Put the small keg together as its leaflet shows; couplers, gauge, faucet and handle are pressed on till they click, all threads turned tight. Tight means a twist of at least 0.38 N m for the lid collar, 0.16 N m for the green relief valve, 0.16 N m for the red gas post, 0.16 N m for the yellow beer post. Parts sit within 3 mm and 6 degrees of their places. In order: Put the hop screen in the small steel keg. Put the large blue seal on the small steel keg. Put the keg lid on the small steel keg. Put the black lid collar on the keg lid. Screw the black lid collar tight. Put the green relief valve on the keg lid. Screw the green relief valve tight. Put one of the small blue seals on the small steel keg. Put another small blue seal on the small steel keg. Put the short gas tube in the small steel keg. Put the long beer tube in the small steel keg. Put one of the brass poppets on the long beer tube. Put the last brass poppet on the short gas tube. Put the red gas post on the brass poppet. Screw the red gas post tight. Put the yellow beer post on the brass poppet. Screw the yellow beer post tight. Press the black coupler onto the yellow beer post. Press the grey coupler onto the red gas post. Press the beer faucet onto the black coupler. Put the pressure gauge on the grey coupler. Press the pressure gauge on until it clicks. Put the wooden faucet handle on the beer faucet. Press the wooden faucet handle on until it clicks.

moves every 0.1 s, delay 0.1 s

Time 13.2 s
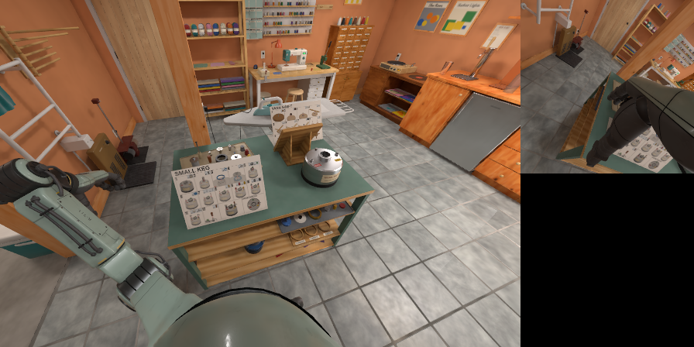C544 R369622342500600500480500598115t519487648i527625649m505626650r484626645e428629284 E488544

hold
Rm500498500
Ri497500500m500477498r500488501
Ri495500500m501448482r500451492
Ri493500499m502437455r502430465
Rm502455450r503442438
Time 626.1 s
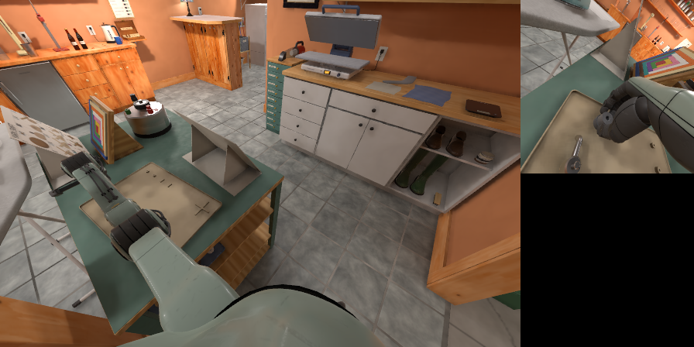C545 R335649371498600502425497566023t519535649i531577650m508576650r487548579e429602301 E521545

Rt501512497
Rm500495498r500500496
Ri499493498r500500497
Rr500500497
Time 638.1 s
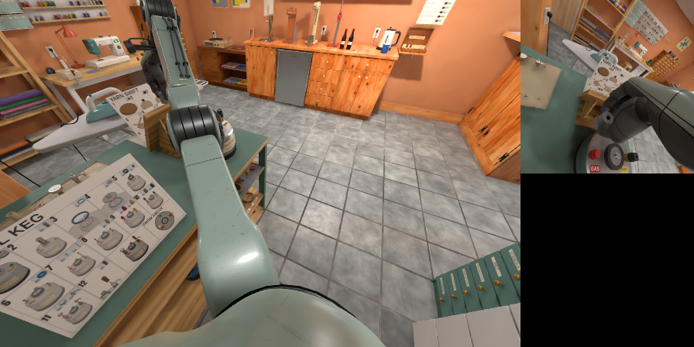C545 R410565422498600503427497568020t519537649i531576650m507576649r487552567e466552335 E521545

B516500517
R501499500 B512500514
B509500511
R501499499 B505500507
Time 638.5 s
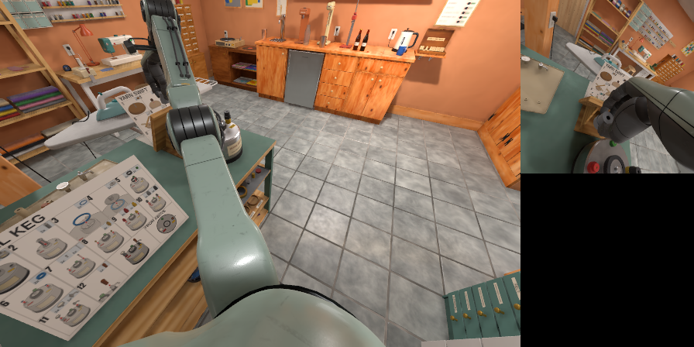C545 R410565422498600502427497568020t519537649i531576650m507576649r487552567e466552335 E521545

Rm501496499
hold
hold
hold
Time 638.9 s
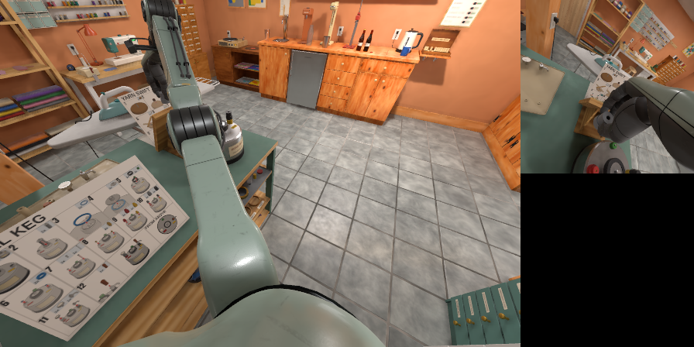C545 R410565422498600503427497568020t519537649i531576650m508576650r487552567e466552335 E521545

hold
hold
hold
R510509503500499500500
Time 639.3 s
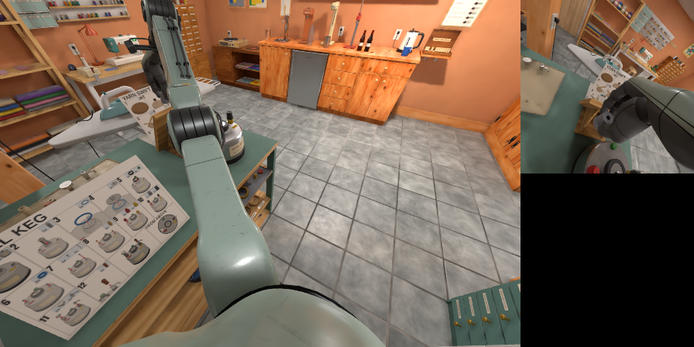C545 R410565422498600503427497568020t519537649i531576650m508576650r487552567e466552335 E521545

R520520508500498500500
R528529512500497500500
R531532512499497500500t503514497
R532534512499497500500
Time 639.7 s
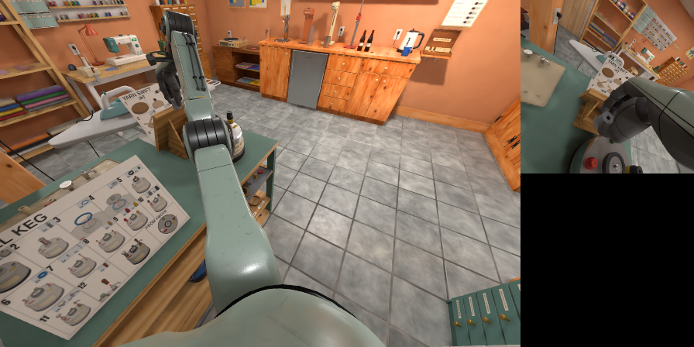C545 R419575426498600503425497566020t519537649i531576650m508576650r487552567e470560337 E521545

R532534511500497500500
R531535511500497500500
R528535511499497500500
R521531509500497500500
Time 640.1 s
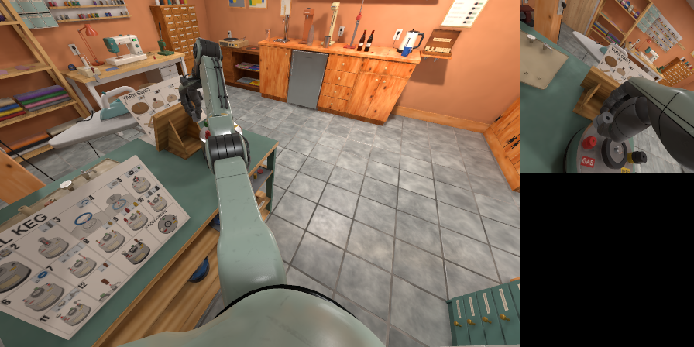C545 R433590431498600502422497562020t520537649i531576650m508576650r487552567e479572340 E521545

R514526505500498500500
R507520502500499500500
R503515500
R501508500
